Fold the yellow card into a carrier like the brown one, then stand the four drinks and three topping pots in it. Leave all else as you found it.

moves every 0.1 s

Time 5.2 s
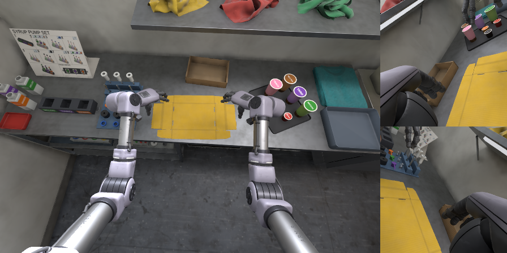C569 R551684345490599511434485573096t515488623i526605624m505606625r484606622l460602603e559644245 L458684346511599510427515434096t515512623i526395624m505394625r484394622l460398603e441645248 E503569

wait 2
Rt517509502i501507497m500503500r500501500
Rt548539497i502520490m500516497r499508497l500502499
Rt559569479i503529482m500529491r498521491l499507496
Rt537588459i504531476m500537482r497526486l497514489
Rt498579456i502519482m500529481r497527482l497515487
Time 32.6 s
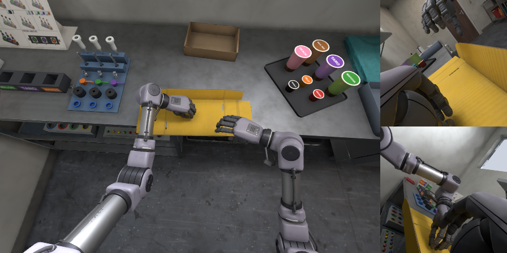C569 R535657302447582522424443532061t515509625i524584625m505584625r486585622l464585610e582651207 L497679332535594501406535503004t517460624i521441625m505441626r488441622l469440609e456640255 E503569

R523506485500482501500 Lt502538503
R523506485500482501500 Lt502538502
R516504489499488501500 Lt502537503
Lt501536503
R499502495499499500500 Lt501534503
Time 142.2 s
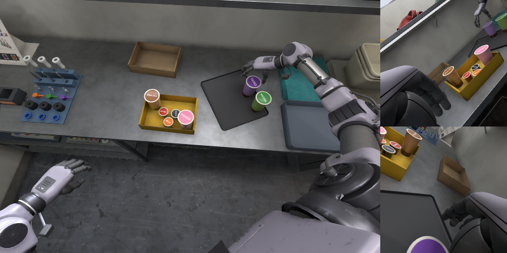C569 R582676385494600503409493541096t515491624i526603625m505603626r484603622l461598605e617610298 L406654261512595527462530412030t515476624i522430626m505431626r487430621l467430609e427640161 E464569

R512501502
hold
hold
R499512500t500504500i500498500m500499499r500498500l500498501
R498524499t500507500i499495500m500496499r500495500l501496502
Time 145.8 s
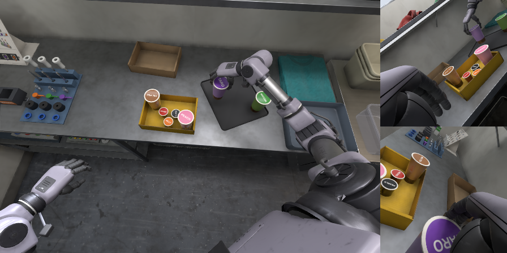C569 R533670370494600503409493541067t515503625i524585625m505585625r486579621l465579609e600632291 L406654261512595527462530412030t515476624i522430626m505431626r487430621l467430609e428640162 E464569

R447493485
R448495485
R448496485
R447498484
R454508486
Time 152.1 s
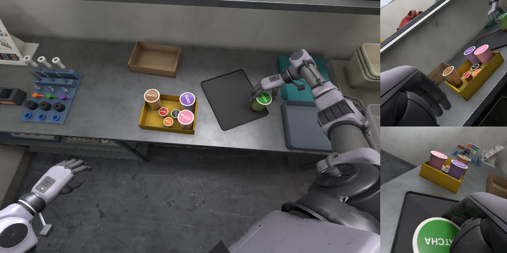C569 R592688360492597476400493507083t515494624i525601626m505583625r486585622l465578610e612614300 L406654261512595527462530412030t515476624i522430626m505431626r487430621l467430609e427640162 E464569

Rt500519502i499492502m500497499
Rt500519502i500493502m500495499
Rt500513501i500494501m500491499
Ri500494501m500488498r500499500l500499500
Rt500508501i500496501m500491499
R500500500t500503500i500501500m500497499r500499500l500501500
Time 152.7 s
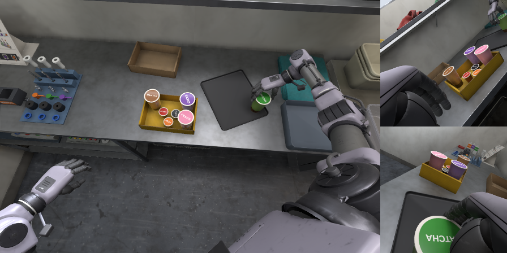C569 R592688360492597476400493507072t515503626i525595627m505585626r486588622l464587610e612614300 L406654261512595527462530412030t515476624i522430626m505431626r487430621l467430609e427640162 E464569

R500499500t500501500i500502500m500501500r500501500l500501500
Rt500501500i500501500m500502500r500502500l500501500
R500499500t500500501i500501500l500501500
R500498500i500501500m500502500r500502500l500502499
R500497500t500498501i500501500m500503500r500504500l499503499
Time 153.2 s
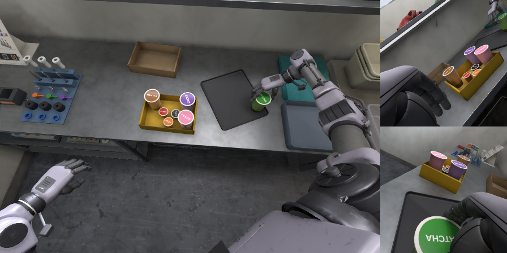C569 R592687360492597476400493507079t515500626i525599626m505588626r485589622l463588609e612613300 L406654261512595527462530412030t515476624i522430626m505431626r487430621l467430609e427640162 E464569

R499492500t501494499i500503499m500508500r499508500l498507497
R499486500t501492498i500505499m500510500r499510500l498510496
R501479500t501491497i501505498m500511499r499509500l498509496
R501474500t500493498m500508500r499506500
R500480500t499498499
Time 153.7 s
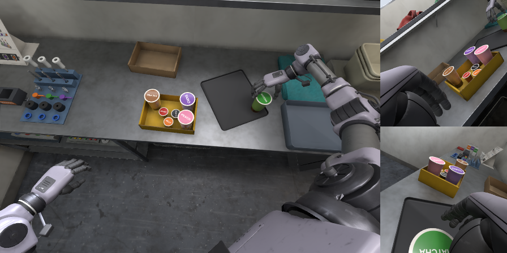C569 R592679360492597476400493507096t516489623i526602626m505601625r484602622l461598605e618607298 L406654261512595527462530412030t515476624i522430626m505431626r487430621l467430609e427640162 E464569

R500489500t499502501m500502500
hold
R499499500
Ri500503499
hold
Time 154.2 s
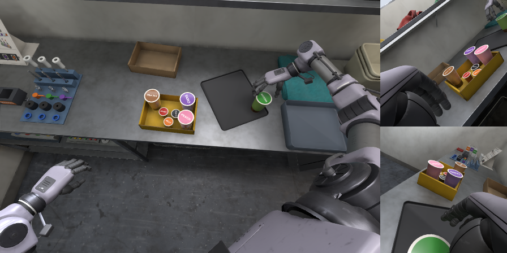C569 R592676360492597476400493507096t515491624i525601626m505603625r484603622l461598605e620605298 L406654261512595527462530412030t515476624i522430626m505431626r487430621l467430609e428640162 E464569

R501502500t500503500i500501499m500498500r500499500l500498501
R501512500t500506500i500498499m500495500r500496500l501496502
R502523500m500495500r500496500l501496502
R501527499t500505500i500499499m500495500r500496500l501496502
R500523500t500506500i500497500m500495500r500495500l501496502
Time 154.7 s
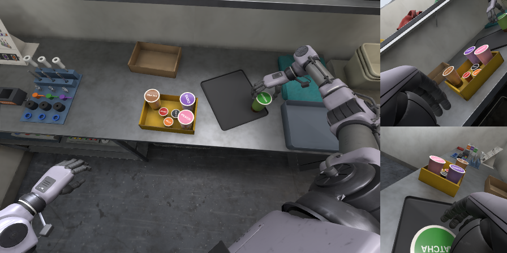C569 R592684360491597476401493507086t515498624i525599625m505598625r485599622l462594607e615611299 L406654261512595527462530412030t515476624i522430626m505431626r487430621l467430609e428640162 E464569

R500515500t500506500i499494500m500495500l501496502
R500507500t500503500m500495500r500495500l501496501
R500503500t500499500i500495500m500495500r500495500l501495501
Rt500499500i499495500m500495500r500495500l501495500
Ri499494500m500495500r500495500l501494500
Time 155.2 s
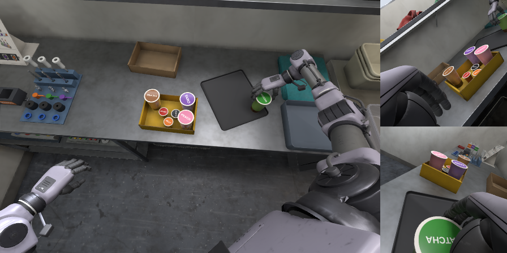C569 R592688360492597476400493507075t515501624i525592625m505590625r485592622l464587609e612614300 L406654261512595527462530412030t515476624i522430626m505431626r487430621l467430609e428640162 E464569

Ri500495500m500495500r500495500l501495500
Ri500495500m500495500r500495500l501495500
Ri499495500m500495500r500495500l501495500
Ri500499500m500495500r500495500l501495500
Rt500509501i500498500m500499500r500495500l500501500
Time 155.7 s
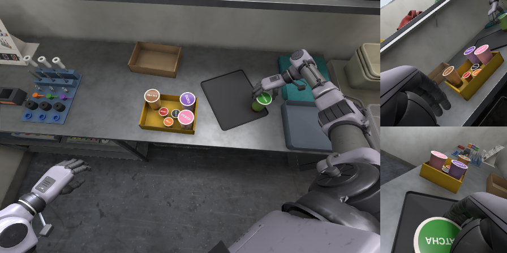C569 R592688360492597476400493507070t515499624i524585625m505584625r486583622l466577609e612614300 L406654261512595527462530412030t515476624i522430626m505431626r487430621l467430609e428640162 E464569

Rt501517501i500494500m500499500
Rt501523500i499490500m500496499l499503500
Rt501520500m500494499
Ri499488500m500493499
hold
Ri499488499
R499497500
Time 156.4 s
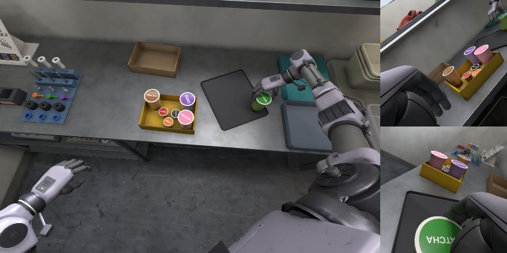C569 R592688360492597476400493507067t514504625i524586626m505585625r486580622l465580609e612614300 L406654261512595527462530412030t515476624i522430626m505431626r487430621l467430609e427640162 E464569

R493480499
R484463499
R469461497
R454472494
R445480491
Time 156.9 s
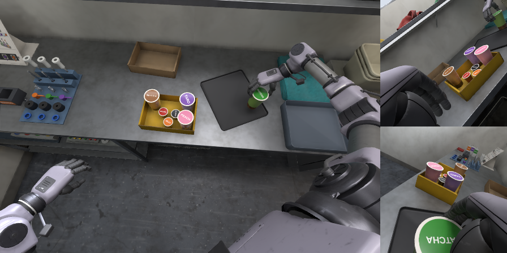C569 R581675359492597476400494507067t514504625i524586625m505585625r486580622l465580609e621605296 L406654261512595527462530412030t515476624i522430626m505431626r487430621l467430609e427640162 E464569

R444481491
R446481493
R446482493t503519500
R446482493
R446482493
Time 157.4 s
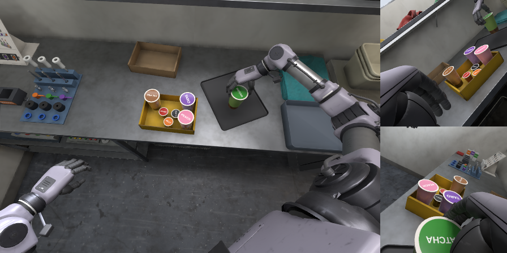C569 R552666354492597476400494507067t515504625i524586625m505585625r486580622l465580609e618611296 L406654261512595527462530412030t515476624i522430626m505431626r487430621l467430609e428640162 E464569

R447482493
R447482493
R446482492
R447483493
R446487492
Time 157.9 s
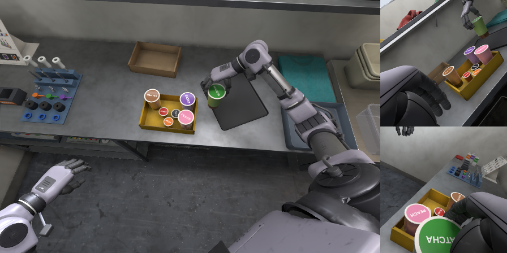C569 R525657350492597476400493507067t515504625i524586625m505585625r486580622l465580609e598628297 L406654261512595527462530412030t515476624i522430626m505431626r487430621l467430609e428640162 E464569

R444492492
R443496492
R444498492
R444499492
R445499492
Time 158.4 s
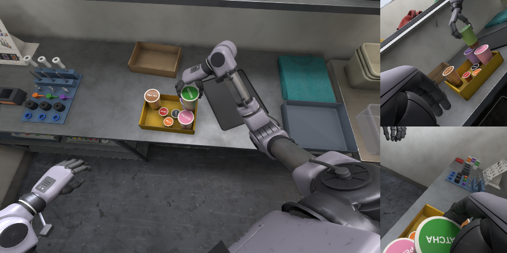C569 R496656345492597476400493507067t515504625i524586625m505585625r486580622l465580609e563640294 L406654261512595527462530412030t515476624i522430626m505431626r487430621l467430609e428640162 E464569

R444499492
R443499492
R444503493
R446508493
R447516493
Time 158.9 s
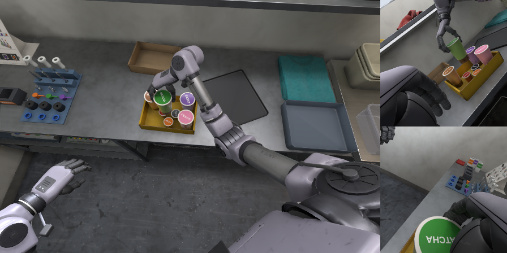C569 R467657341492597475400493507067t515504625i524586625m505585625r486580622l465580609e532638287 L406654261512595527462530412030t515476624i522430626m505431626r487430621l467430609e428640162 E464569

R450523493
R456532494
R465538495
R480543498
R494544500
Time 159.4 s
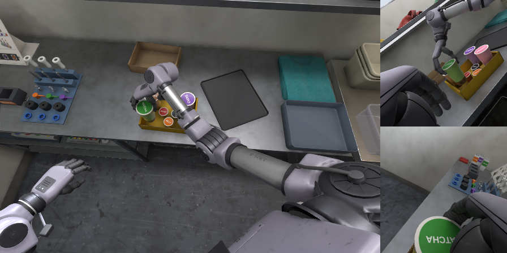C569 R446674337492597475400494506067t515504625i524586625m505585625r486580622l465580609e518632284 L406654261512595527462530412030t515476624i522430626m505431626r487430621l467430609e428640162 E464569

R501537502
R502526502
R501516502
R501512501
R500506501
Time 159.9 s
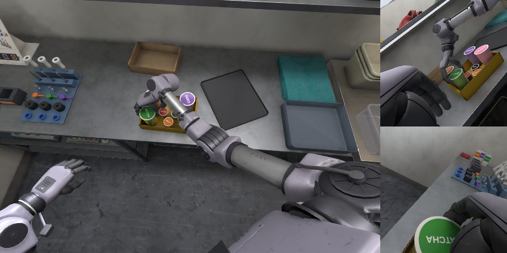C569 R446688338492597476400493507067t515504625i524586625m505585625r486580622l465580609e519632285 L406654261512595527462530412030t515476624i522430626m505431626r487430621l467430609e428640162 E464569

R500502501
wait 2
Rt500509500i500494500m500497499
Rt499500500i500499500m500499500
R500500500t500499500i500501500m500501500r500501500l500501500
hold
R500499500t500499500i500501500m500501500r500502500l500502500
R500497500i500501500m500501500r500502500
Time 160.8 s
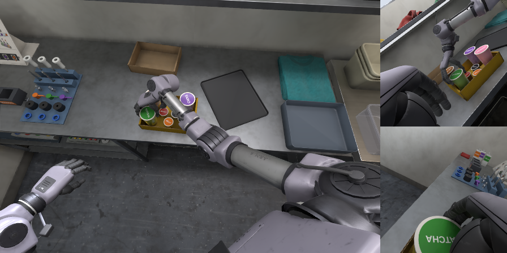C569 R446688338492597476400493507071t516501624i524588625m505586625r486581622l465581609e519632285 L406654261512595527462530412030t515476624i522430626m505431626r487430621l467430609e428640162 E464569

R500492500t500495500i500505500m500506500r499506500l499505500
R500484500t500492500i501510500m500511500r499512500l498510499
R501472499t500490499i501511500m500513500r499515500l497514496
R502461498t500492499i501509500m500511500r499513500l497512495
R510459493t500496499r499510500l498508497
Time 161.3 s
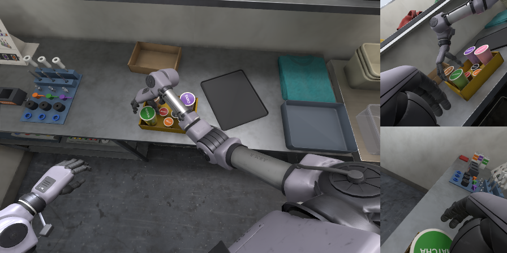C569 R447677338491597476400493507095t515491624i525601625m505600626r485597622l462594607e519633283 L406654261512595527462530412030t515476624i522430626m505431626r487430621l467430609e427640162 E464569

R521466486t499500500i500502500
R531477479t500502501
R536484475
R537488474l500500501
R537489474
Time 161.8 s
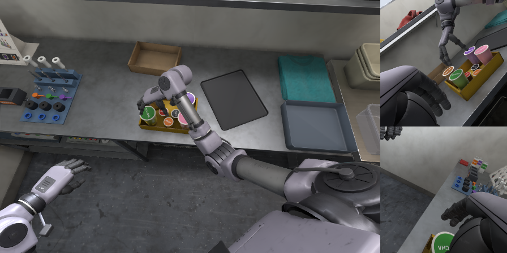C569 R460665329491597477401493507096t515491624i526603625m505603626r484602622l461600604e528643273 L406654261512595527462530412030t515476624i522430626m505431626r487430621l467430609e427640162 E464569

R538489474
R537490475
R523494484l500502499
hold
hold
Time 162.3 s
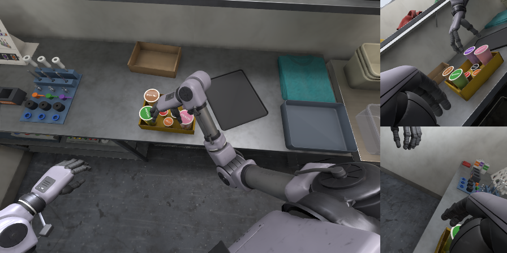C569 R475660318491597477401493507096t515491624i526603625m505603626r484603622l461598605e537649266 L406654261512595527462530412030t515476624i522430626m505431626r487430621l467430609e427640162 E464569

hold
R520501497
R539500493
R551501491
R548501492
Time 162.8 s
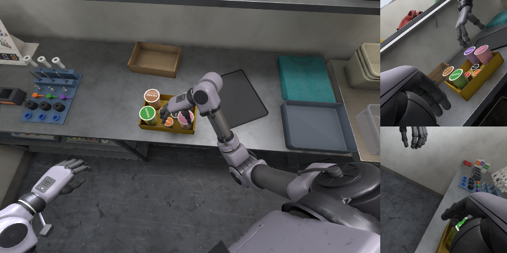C569 R488660316492597476400493507096t515491624i526603625m505603626r484603622l461599605e552652266 L406654261512595527462530412030t515476624i522430626m505431626r487430621l467430609e427640162 E464569

R547501492
R548500492
R548500492
R548500492
R545501492
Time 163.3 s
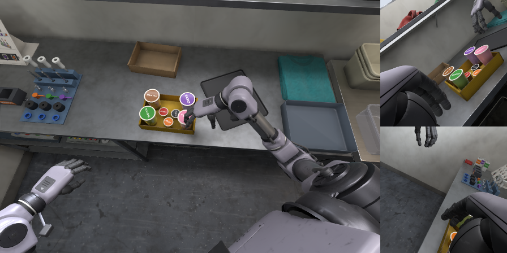C569 R512660312492597476400493507096t515491624i526603625m505603626r484603622l461599605e596643272 L406654261512595527462530412030t515476624i522430626m505431626r487430621l467430609e427640162 E464569

R543501492
R529500495
R514499498
hold
hold
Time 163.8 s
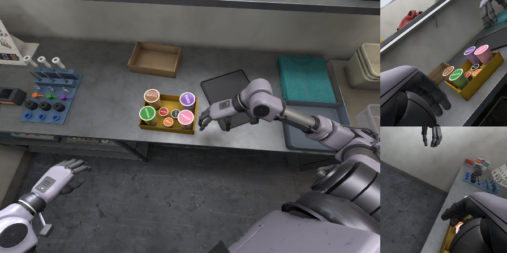C569 R525660310492597476400493507096t515491624i526603625m505603626r484603622l461599605e623620280 L406654261512595527462530412030t515476624i522430626m505431626r487430621l467430609e427640162 E464569

hold
hold
hold
hold
hold
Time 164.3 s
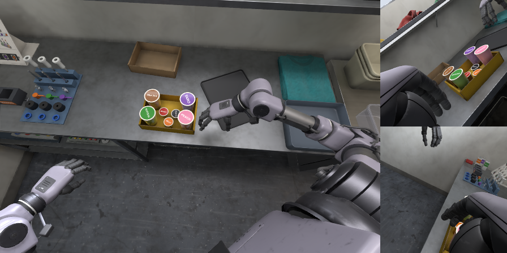C569 R525660310492597476400493507096t515491624i526603625m505603626r484603622l461599605e623620280 L406654261512595527462530412030t515476624i522430626m505431626r487430621l467430609e428640162 E464569

hold
hold
hold
hold
hold
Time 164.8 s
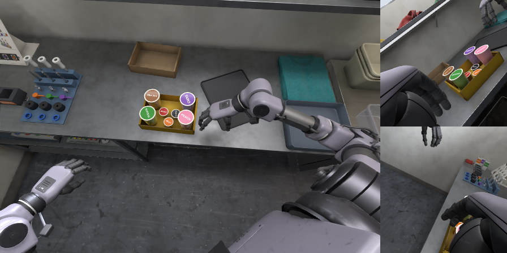C569 R525660310492597476400493507096t515491624i526603625m505603626r484603622l461599605e623620280 L406654261512595527462530412030t515476624i522430626m505431626r487430621l467430609e428640162 E464569

done
